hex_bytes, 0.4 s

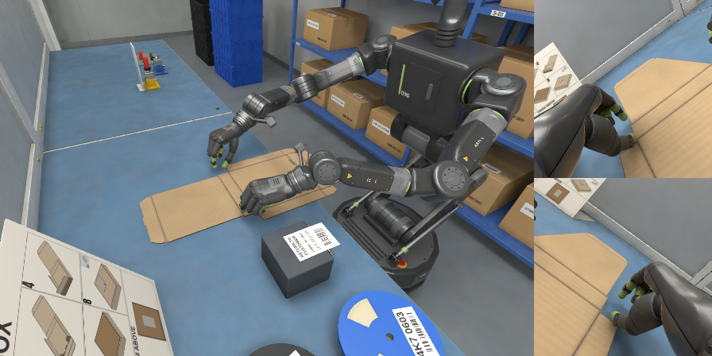R -137 563 767, -25 90 -35, -71 -42 -57, 13, tips 14 27 124, 16 65 125, 6 44 74, -10 40 66, -21 39 60. L -32 562 569, -43 91 -1, 87 41 26, 13, tips 16 -26 125, 15 -65 126, 6 -44 75, -10 -40 66, -21 -39 59. Base. Camera 1386, 1 62 78, 100 -2 0

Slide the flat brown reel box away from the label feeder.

88E6515BDA2F97375AC348077FD7F28008358018008008008008008008008008007D09E959E5E2980889C798017E87F78037D88008008008008008008008008008008047FF801
